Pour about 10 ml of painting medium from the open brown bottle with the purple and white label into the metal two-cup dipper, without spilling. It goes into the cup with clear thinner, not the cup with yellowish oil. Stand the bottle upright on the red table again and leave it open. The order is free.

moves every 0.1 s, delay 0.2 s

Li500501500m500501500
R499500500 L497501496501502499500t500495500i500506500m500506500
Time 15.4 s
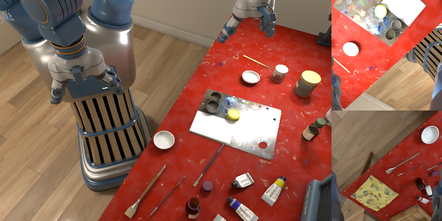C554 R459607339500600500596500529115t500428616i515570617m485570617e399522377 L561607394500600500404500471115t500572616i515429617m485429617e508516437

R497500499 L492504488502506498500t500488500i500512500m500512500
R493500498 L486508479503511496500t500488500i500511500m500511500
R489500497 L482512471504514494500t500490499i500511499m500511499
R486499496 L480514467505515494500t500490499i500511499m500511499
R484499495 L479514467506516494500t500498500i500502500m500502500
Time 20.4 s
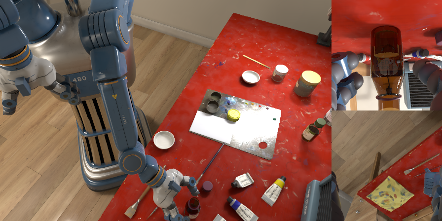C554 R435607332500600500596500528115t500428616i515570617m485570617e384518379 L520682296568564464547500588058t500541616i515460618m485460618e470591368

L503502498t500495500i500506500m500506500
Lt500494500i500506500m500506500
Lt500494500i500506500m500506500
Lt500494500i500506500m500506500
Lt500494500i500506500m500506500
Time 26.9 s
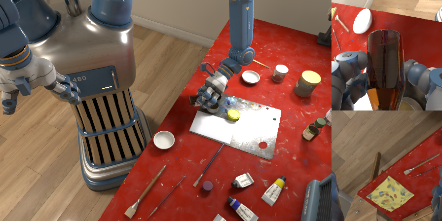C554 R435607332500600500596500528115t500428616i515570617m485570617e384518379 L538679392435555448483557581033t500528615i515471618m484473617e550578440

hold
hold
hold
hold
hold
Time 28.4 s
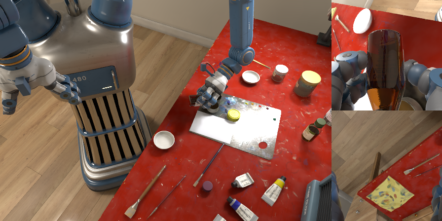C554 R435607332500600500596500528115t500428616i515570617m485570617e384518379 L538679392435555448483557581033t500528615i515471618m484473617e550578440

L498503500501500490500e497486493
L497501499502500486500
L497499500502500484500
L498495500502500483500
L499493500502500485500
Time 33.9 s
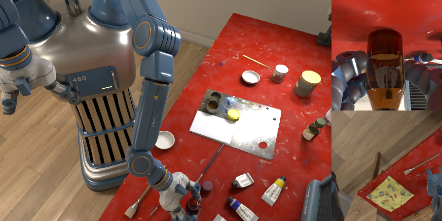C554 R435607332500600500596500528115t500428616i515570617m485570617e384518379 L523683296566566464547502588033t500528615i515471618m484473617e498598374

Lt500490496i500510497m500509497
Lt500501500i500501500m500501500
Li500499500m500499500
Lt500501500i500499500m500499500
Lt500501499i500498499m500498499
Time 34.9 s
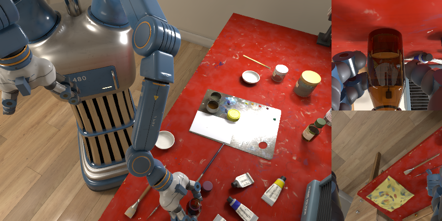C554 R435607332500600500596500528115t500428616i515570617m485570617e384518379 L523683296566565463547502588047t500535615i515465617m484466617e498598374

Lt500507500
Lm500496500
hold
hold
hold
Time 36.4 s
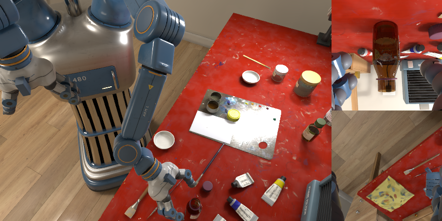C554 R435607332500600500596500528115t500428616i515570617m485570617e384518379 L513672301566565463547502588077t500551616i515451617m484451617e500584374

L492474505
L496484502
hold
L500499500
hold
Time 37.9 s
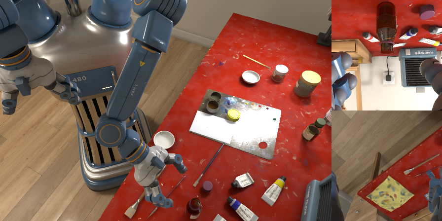C554 R435607332500600500596500528115t500428616i515570617m485570617e384518379 L508659303566566464547502588077t500551616i515451617m484451617e500574376

hold
hold
hold
hold
hold
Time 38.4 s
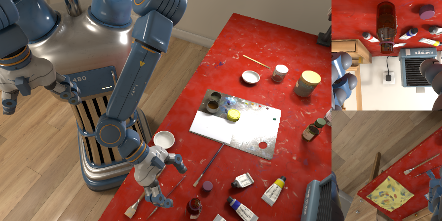C554 R435607332500600500596500528115t500428616i515570617m485570617e384518379 L508659303566566464547502588077t500551616i515451617m484451617e500574376

done
